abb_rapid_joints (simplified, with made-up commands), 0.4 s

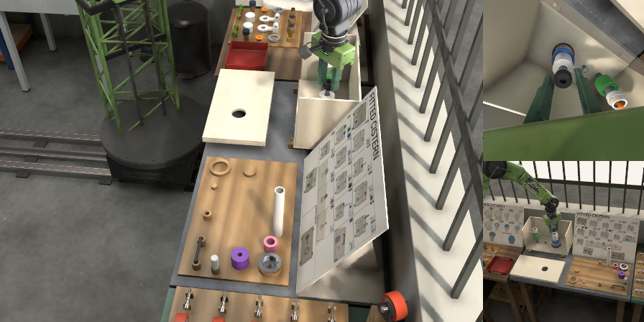R joints -10 51 96 0 33 98, 904 148 960, 0 0 -100, -100 -4 0, 37. Torso joints 783. Base. Camera 1702 -682 1819, -58 39 -71, 58 82 -2
MoveAbsJ [-9.9,51.0,95.8,0.1,33.1,97.7], v10, fine, tool0;
g_MoveTo 37.3;
Set_torso [782.9];
Set_base [0.0,0.0,0.0];

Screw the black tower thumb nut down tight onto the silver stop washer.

MoveAbsJ [-9.9,51.0,95.8,0.2,33.1,58.8], v10, fine, tool0;
Set_base [0.0,0.1,0.0];
